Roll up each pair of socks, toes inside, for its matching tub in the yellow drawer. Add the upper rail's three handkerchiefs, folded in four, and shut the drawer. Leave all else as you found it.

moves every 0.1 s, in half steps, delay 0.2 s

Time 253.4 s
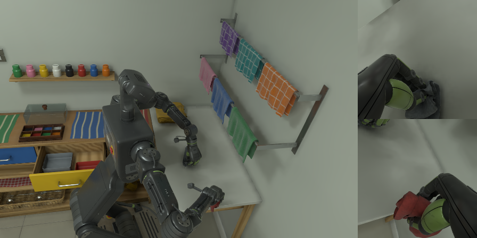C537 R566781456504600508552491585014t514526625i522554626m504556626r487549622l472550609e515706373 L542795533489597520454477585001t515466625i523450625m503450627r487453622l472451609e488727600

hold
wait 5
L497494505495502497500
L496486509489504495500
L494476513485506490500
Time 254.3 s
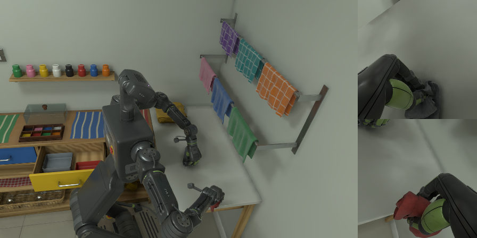C537 R566781456504600508552491585014t514526625i522554626m504556626r487549622l472550609e515706373 L541795533489597520454477586001t514466625i519450626m503450627r487453622l472451609e488727600

L493470514479506488500
L494470517477508489500
L494474517478510489500
L494480517478510491500
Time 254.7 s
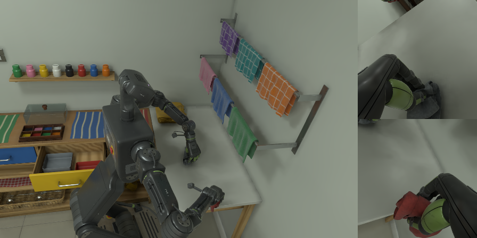C537 R566781456504600508552491585014t514526625i522554626m504556626r487549622l472550609e515706373 L541790536497600508457492590001t514465625i519449626m503450627r487453622l472451609e482728605

L495484520478510491500
L496486522478510491500
L496488522478512491500
L496490522479512492500
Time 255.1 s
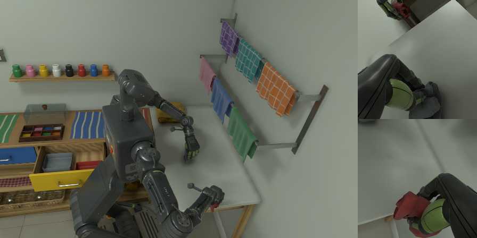C537 R566781456504600508552491585014t514526625i522554626m504556626r487549622l472550609e515706373 L540786539503600491464510593001t514465625i519449626m503450627r487453622l472451609e473730610

L497492525479512492500
L497494525478514494500
L497496525478514494500
L498498523478512494500
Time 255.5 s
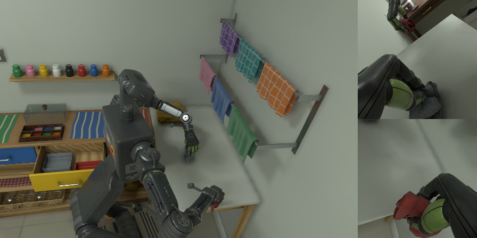C537 R566781456504600508552491585014t514526625i522554626m504556626r487549622l472550609e515706373 L540784543507596474474527593000t515465625i519449626m503450627r487453622l472451609e467735611

L499500524478512496500
L499502524478514496500
L499504524479514497500e511514486
L499506524479514498500e517512484
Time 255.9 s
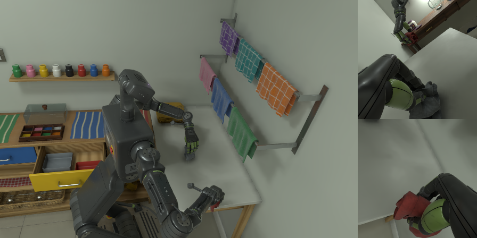C537 R566781456505600508552491585014t514526625i522554626m504556626r487549622l472550609e515706373 L540783548508590457484543589000t515465625i519449626m503450627r487453622l472451609e465740609

L499506524479512498500
L499510524479512498500
L500512522479512498500
L499516520479510498500
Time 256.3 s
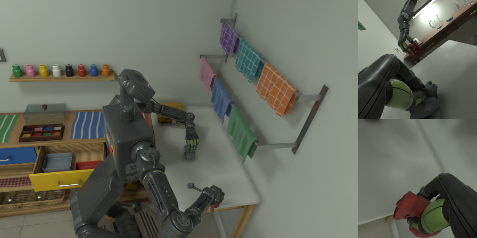C537 R566781456504600508552491585014t514526625i522554626m504556626r487549622l472550609e515706373 L540785552504582442493558581000t515465625i519449626m503450627r487453622l472451609e468744606

L497520514480508499500
L497518510485506499500
L498514508489504499500
hold
